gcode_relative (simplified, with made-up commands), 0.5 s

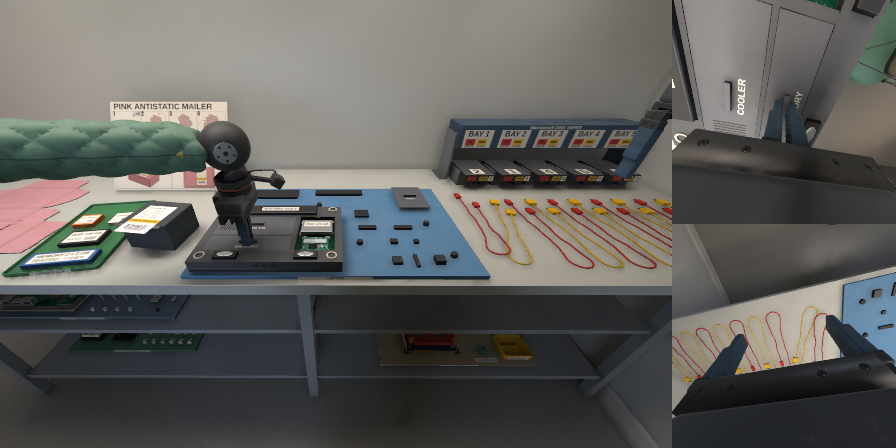R 525 -511 1104, 0 0 -100, 0 100 0, 110. L 614 201 904, 0 0 -100, -100 0 0, 7. Head 0 33. Camera 147 -2 1256, 83 0 -56, 0 -100 0

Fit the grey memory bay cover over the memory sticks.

T1 G91 G1 X0.0 Y0.1 Z0.0
T2 G91 G1 X-0.1 Y0.2 Z7.6 A0.0 B0.1 C-0.1 S21.6
